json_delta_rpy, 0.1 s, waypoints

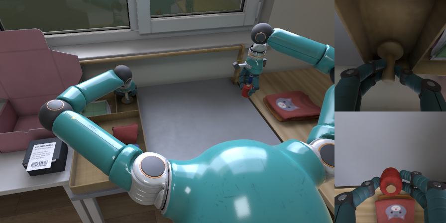R 475 -229 164, -1 -1 -100, 100 -1 -1, 32, tips 0 -25 145, 12 24 146, -12 24 146. L 687 269 67, 60 0 -80, 0 100 0, 11, tips 0 14 145, 12 -14 146, -12 -15 146. Base. Camera -226 253 721, 74 -15 -65, -20 -98 0

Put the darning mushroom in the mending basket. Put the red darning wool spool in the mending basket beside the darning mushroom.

{"right": {"position": {"x": 0.1, "y": 0.0, "z": 0.1}, "grip": 0.14, "thumb": {"thumb_x": 0.0, "thumb_y": 10.2, "thumb_z": -3.0}, "index": {"index_x": 0.0, "index_y": -7.9, "index_z": -1.9}, "middle": {"middle_x": 0.0, "middle_y": -6.2, "middle_z": -1.1}}, "left": {"position": {"x": 0.1, "y": 0.1, "z": -0.1}, "rotation": {"roll": 0.0, "pitch": 0.0, "yaw": -0.8}, "grip": 0.00, "thumb": {"thumb_x": 0.0, "thumb_y": -8.3, "thumb_z": -3.0}, "index": {"index_x": 0.0, "index_y": 7.0, "index_z": -2.4}, "middle": {"middle_x": 0.0, "middle_y": 6.9, "middle_z": -2.0}}, "base": {"forward": 0.0, "left": 0.2, "turn_left": 0.0}}
